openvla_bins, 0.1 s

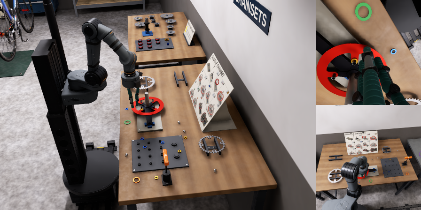R -141 -5 1776, 6 82 57, -98 15 -12, 22. Base. Camera 1070, -5 -82 -57

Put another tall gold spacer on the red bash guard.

127 128 128 128 128 128 44 128 128 128
